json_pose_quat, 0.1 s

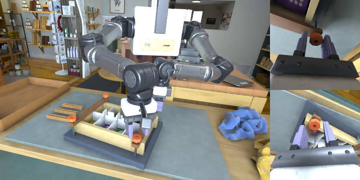R 675 -197 150, 0 0 -100, 20 -98 0, 39. L 474 -75 122, 0 0 -100, -96 29 0, 36. Base. Camera 1071 -270 454, -91 14 -39, 12 99 6
{"right": {"position": [0.675, -0.197, 0.150], "rotation": [0.002, -0.995, -0.099, -0.001], "gripper": 0.039}, "left": {"position": [0.474, -0.075, 0.122], "rotation": [0.000, -0.596, 0.803, 0.000], "gripper": 0.036}, "base": [0.000, 0.000, 0.000]}

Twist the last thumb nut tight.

{"left": {"position": [0.471, -0.082, 0.122], "gripper": 0.018}}
